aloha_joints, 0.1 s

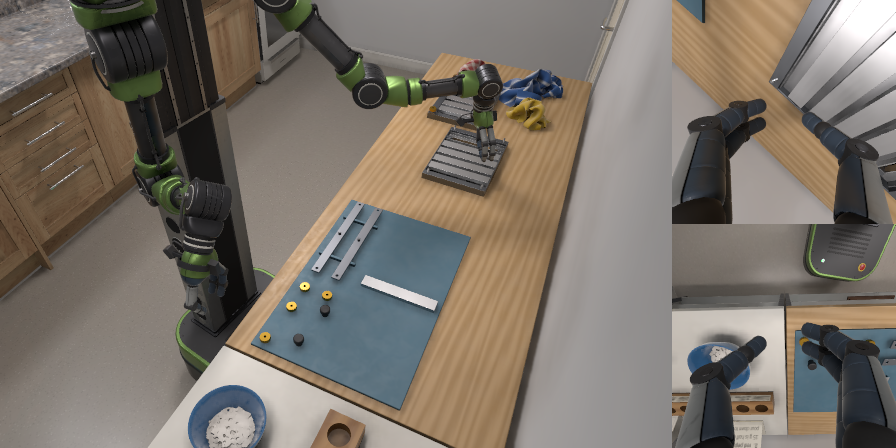R joints 17 -14 137 -34 -98 -133, 343 -363 1035, 0 0 -100, -23 97 0, 39, tips 0 -28 145, 12 27 147, -12 27 147. L joints 38 34 63 -11 -90 -90, 590 568 965, 38 -31 -87, -51 72 -48, 39, tips 0 29 145, 12 -27 146, -12 -27 147. Torso joints 737. Base. Camera 956 -752 1904, -42 59 -69, 82 58 0
[0.672, 0.597, 1.098, -0.198, -1.579, -1.564, 0.31, 0.000, 0.029, 0.145, 0.012, -0.027, 0.146, -0.012, -0.027, 0.147, 0.298, -0.245, 2.385, -0.592, -1.706, -2.314, 0.31, 0.000, -0.028, 0.145, 0.012, 0.027, 0.147, -0.012, 0.027, 0.147, 0.737, 0.000, 0.000, 0.000]

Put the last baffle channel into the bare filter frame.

[0.568, 0.589, 1.112, -0.097, -1.689, -1.158, 0.31, 0.000, 0.029, 0.145, 0.012, -0.028, 0.146, -0.012, -0.027, 0.147, 0.299, -0.245, 2.385, -0.591, -1.706, -2.315, 0.31, 0.000, -0.029, 0.145, 0.012, 0.027, 0.147, -0.012, 0.027, 0.147, 0.737, 0.000, 0.000, 0.000]
